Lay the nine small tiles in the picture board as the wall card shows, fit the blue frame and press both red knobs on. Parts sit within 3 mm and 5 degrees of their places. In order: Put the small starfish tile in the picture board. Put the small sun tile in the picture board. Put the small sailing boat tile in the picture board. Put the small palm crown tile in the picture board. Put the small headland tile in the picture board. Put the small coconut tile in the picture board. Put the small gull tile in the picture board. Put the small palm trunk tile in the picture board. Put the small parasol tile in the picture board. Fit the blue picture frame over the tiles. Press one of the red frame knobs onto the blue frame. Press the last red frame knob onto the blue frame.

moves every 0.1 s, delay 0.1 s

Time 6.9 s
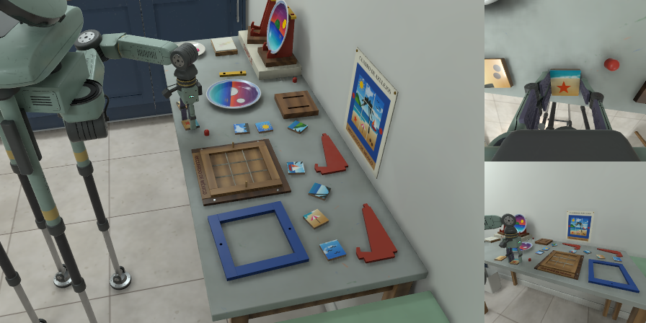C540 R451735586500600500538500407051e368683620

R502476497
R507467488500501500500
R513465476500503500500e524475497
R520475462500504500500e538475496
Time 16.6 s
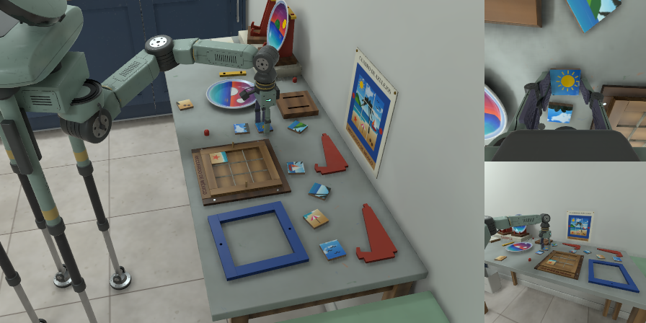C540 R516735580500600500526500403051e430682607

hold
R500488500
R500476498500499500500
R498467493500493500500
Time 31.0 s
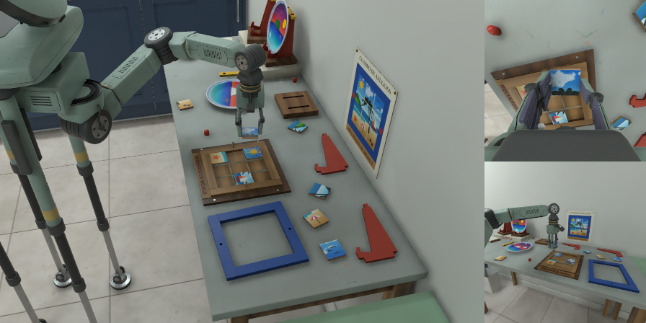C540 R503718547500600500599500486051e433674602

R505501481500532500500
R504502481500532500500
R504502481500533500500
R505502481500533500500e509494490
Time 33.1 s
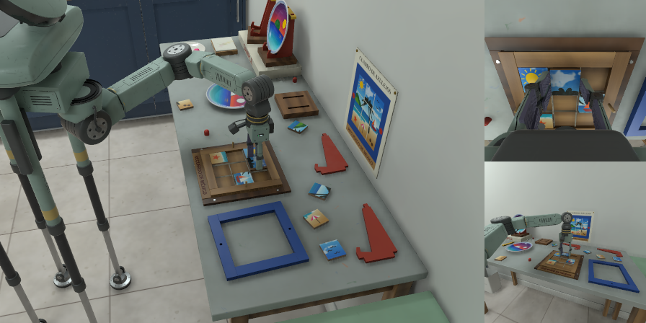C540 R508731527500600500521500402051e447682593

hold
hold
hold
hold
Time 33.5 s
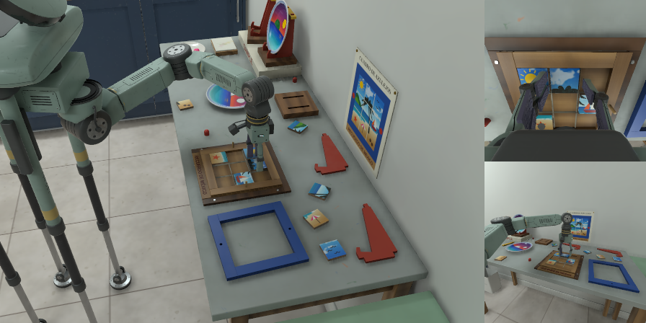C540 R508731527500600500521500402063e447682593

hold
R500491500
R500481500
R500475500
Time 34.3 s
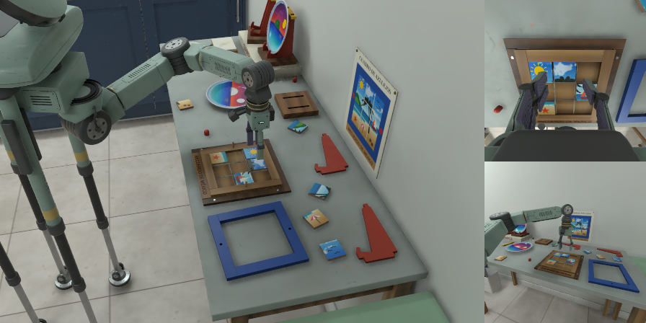C540 R508718527500600500521500402063e447676591

hold
hold
hold
B502496505
B507488514
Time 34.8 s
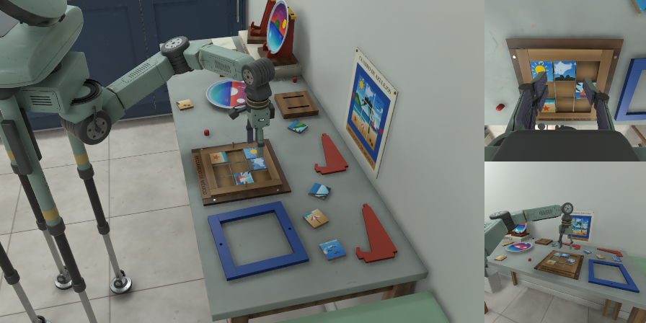C540 R508717528500600500522500402063e447676591

B512480523
B517474530
B521469537
B522466541
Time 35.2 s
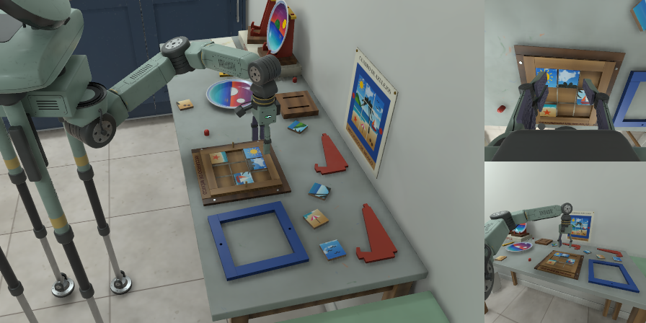C540 R515717533501600500530500405063e447676590

B523464543
B523464542
B522466541
B519470536
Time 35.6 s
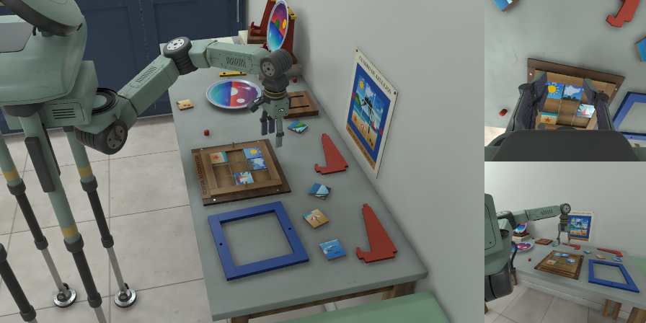C540 R523717541500600500543500410063e449676589

B515476529
B511483521
B507490512
hold
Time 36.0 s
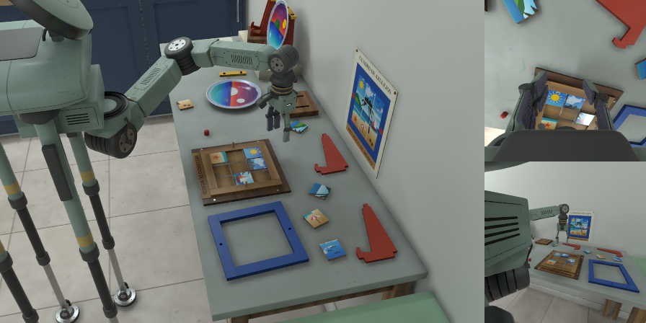C540 R527717546500600500549500413063e450676589

hold
hold
hold
hold
R504502507500498500500
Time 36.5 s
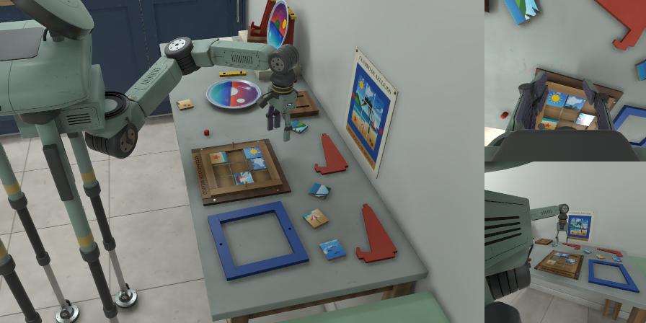C540 R527717546500600500549500413063e450676589

R508504516500494500500
R515507529500490500500
R521509541500486500500
R524511546500484500500
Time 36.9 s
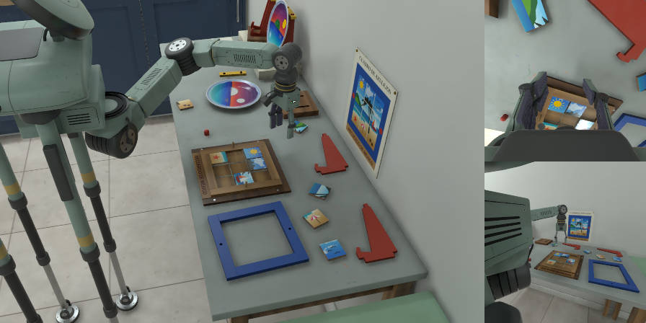C540 R532719555500600500558500419063e450677589

R524512546500484500500
R520513539500486500500
R516512532501489500500
R511510520501493499500
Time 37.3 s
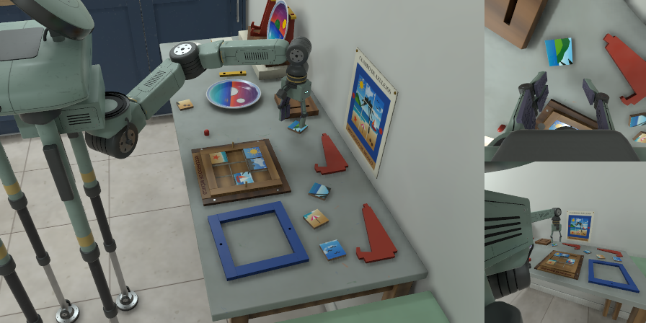C540 R541725574499600499575500434063e454680587

R506507510501496499500
R502504504
hold
R500500500
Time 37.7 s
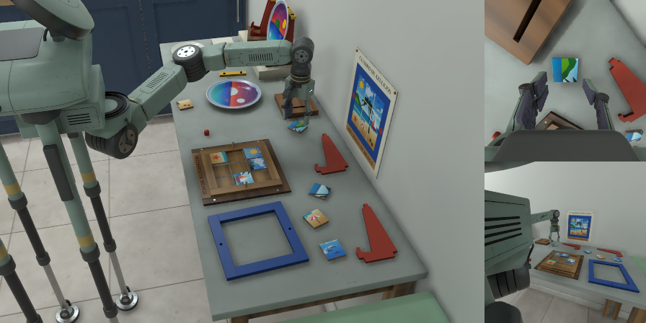C540 R544727578500600500578500438063e455681587

hold
R500501500
R500507500
R500514499
R500516499
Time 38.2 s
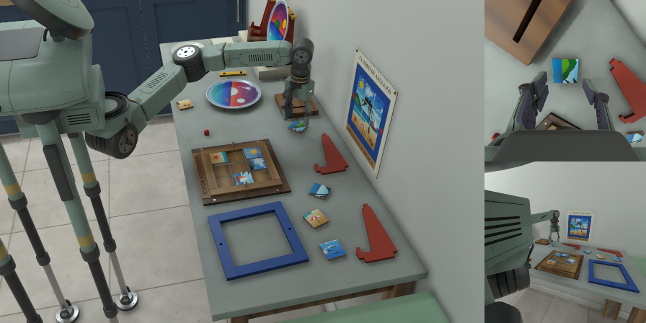C540 R544729578500600500578500438063e455682588

R500513500
R500509500
R500506500500500500479
hold
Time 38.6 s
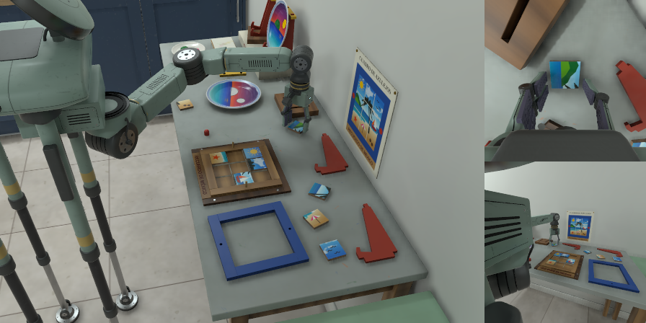C540 R544735578500600500578500438063e454684588

R501500501
hold
hold
R500500500
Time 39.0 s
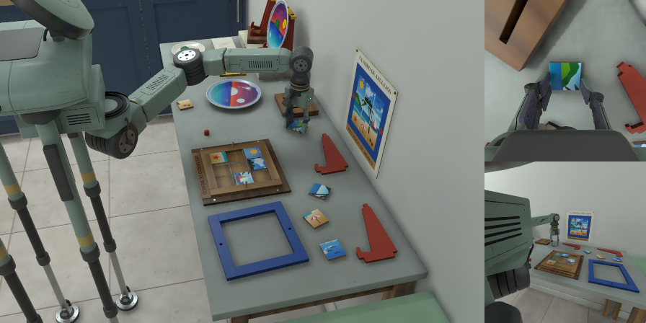C540 R544735578500600500578500438051e455685588

hold
hold
hold
R500488500500499500500
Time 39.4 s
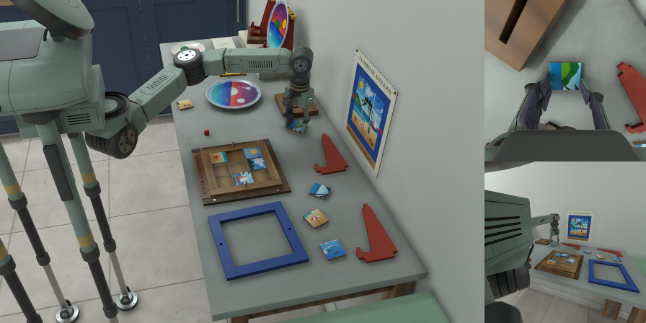C540 R544735578500600500578500438051e455685588

R498476498500498500500
R491466492500493500500
R483465486500487500500
R474474479500479500500
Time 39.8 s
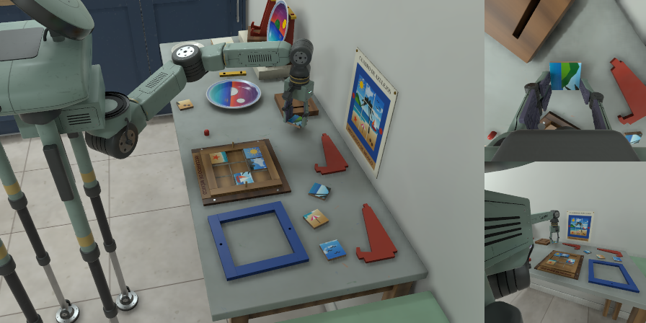C540 R541724576501600500583500444051e452678588

R466487472499473501500
R462493468499470501500
R463496469499470501500
R463498468499471501500
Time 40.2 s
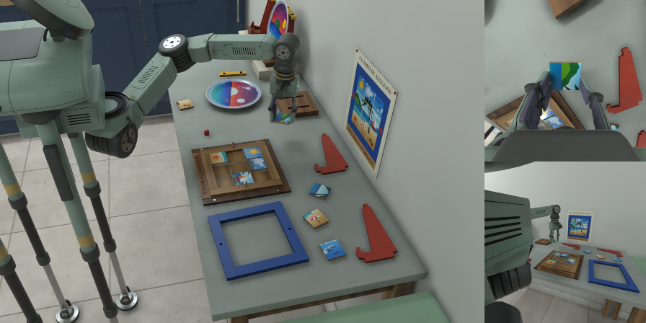C540 R526718563501600501598499481051e441672593

R462500468499474501500
R462501468499479500500
R463503468499486501500
R464507468499492501500
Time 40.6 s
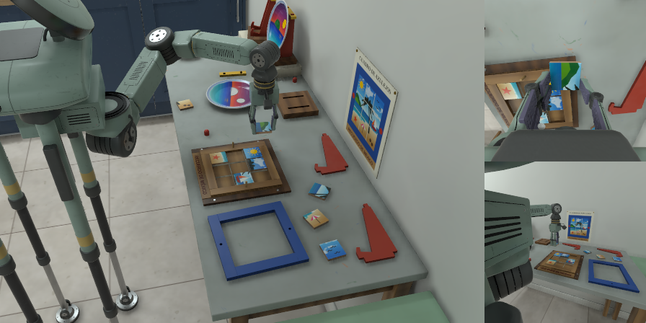C540 R508718548501600500598499519051e431668595

R465511470
R470516474
R476519479
R485517486
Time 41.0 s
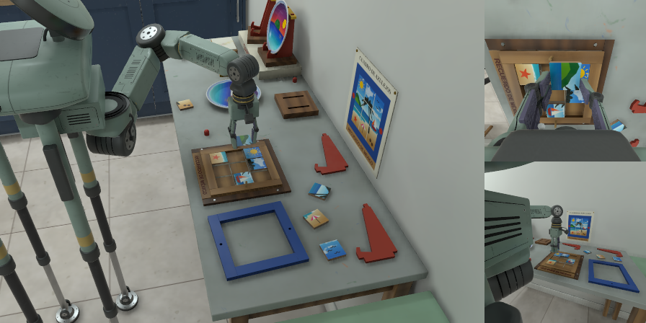C540 R495724537501600500598499522051e427668596

R492511494
R496506497
hold
hold
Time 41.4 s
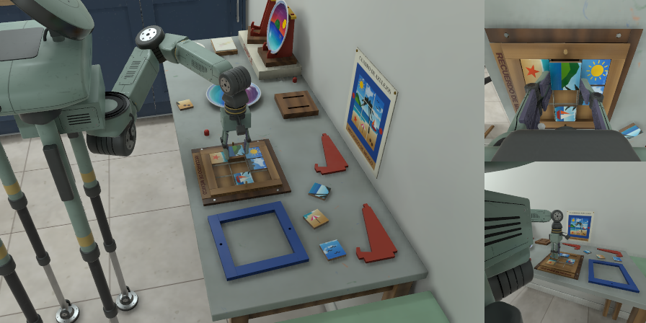C540 R492728534500600500598500522051e426670597

hold
R501503501
R501506501
R501507501
R500506500
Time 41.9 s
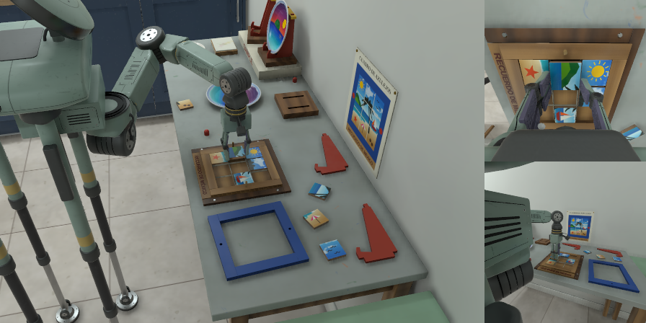C540 R493730535500600500598500521051e427671597

R500504500
R500503500500500500512
hold
hold
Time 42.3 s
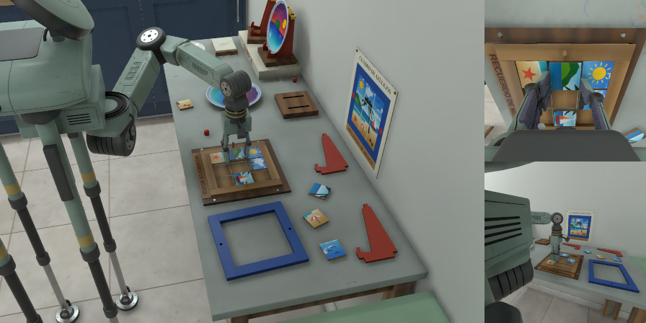C540 R492731535500600500598500521053e427671597

hold
hold
hold
R500493500
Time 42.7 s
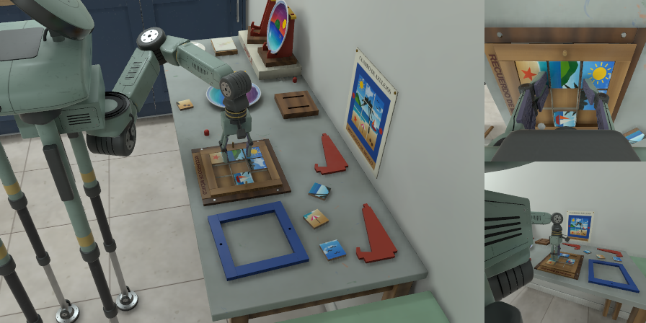C540 R492731535500600500598500521063e427671597

R498485502
R492479512500499500500
R486477524500498500500
R479482536500498500500
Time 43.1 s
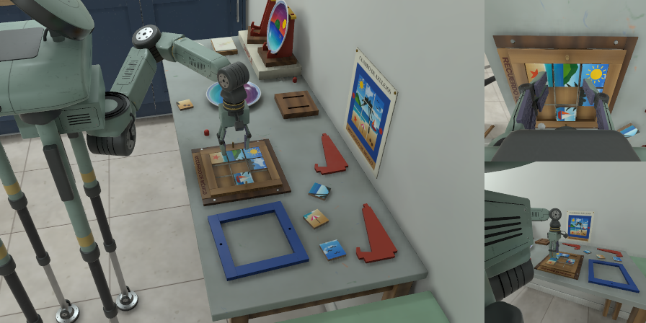C540 R489723540500600500597500523063e420669598

R473489546500497500500
R470494550500497501500
R468496551500497501500
R469497550501497500500
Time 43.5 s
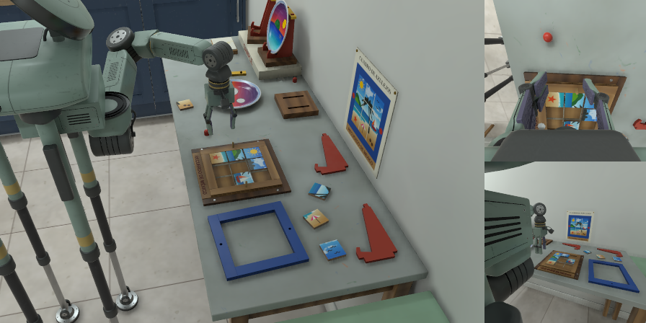C540 R476719562500600499596500527063e396674601

R470499551501496500500e448496489
R469500552500496501500e451493486
R468501552500496501500e458504488
R469503552501497500500e462499485
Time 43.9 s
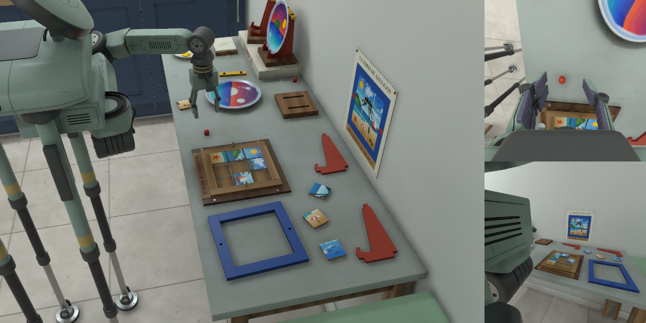C540 R463719584501600499594500533063e374675596

R470505551501497501500e467494484
R469506551501497501500e472501487
R471509548501497500500
R475513542501497500500
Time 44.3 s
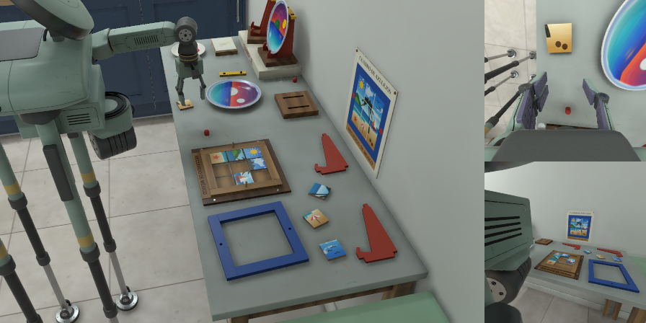C540 R449722606500600499593500537063e362676590

R481515533501498500500
R489513520
R494509511500499501500
R498504504
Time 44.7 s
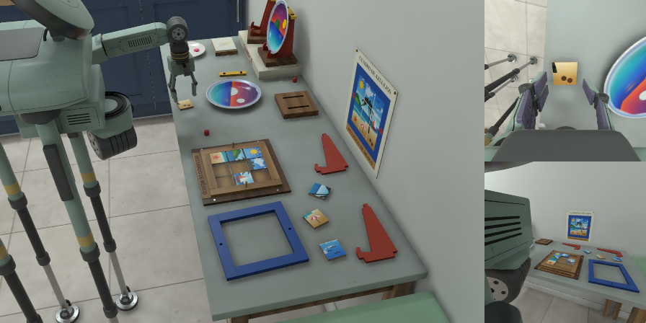C540 R443727617500600499592500539063e358680589

hold
hold
R501508500
R500515500
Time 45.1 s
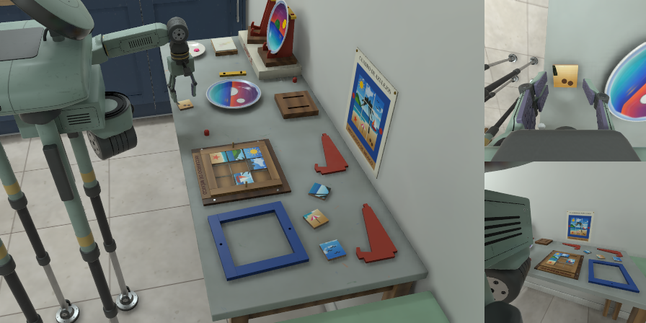C540 R443729617500600499592500539063e358681590

R500516500
R500513499
R500509499
R500505500501499500479
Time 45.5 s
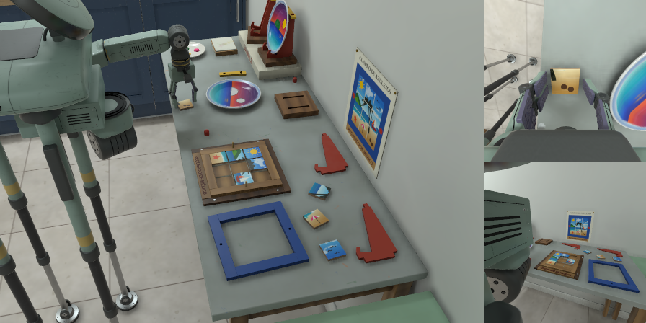C540 R443734617500600499592500539063e358684590

R500502500
R500500499500500500500
hold
hold
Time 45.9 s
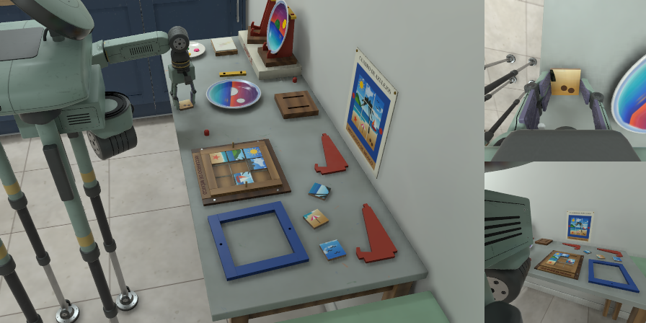C540 R443735616500600500592500540051e358684590

hold
hold
R501489499
R501476497500501500500
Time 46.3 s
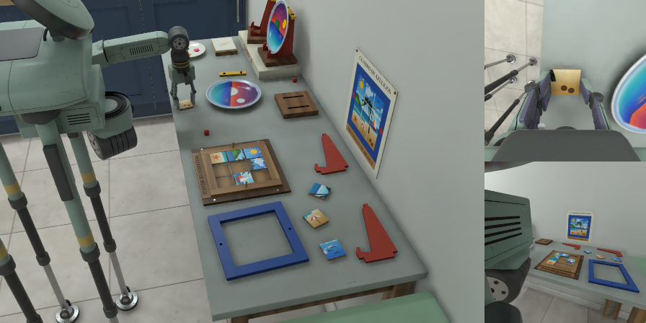C540 R444732616500600500592500540051e358683590

R504468488500506500500
R509466477500511500500
R515475463500517500500
R518488452499522500500
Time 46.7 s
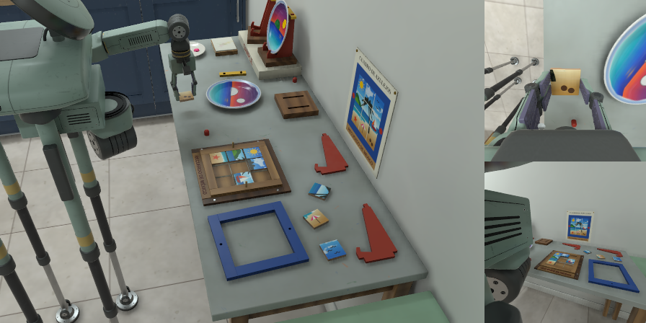C540 R447720606500600501597500525051e360677590

R520494447499525500500
R520496447499525500500
R521497446499525500500
R521497445499526500500e528494511
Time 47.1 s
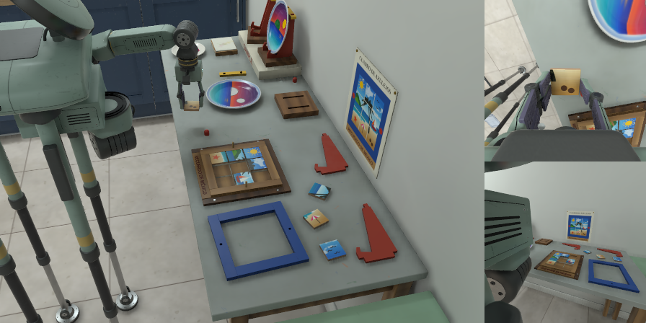C540 R456718583500600501599500487051e368676594

R520498447499525500500
R521499446499525500500
R521500448499524500500
R521501447499525500500
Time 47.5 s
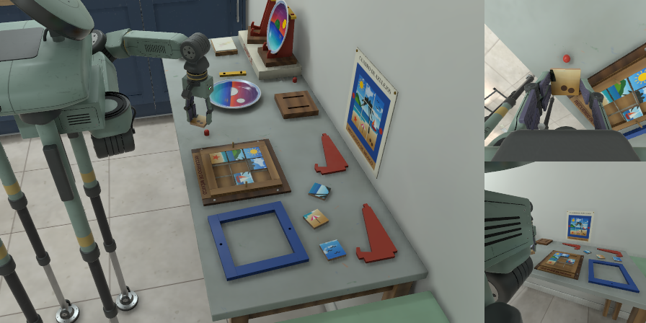C540 R465717559500600501587501451051e386672598

R520502447500525499500e551491505
R520502447499525499500e555489500
R520503446499525500500
R522505445499525500500
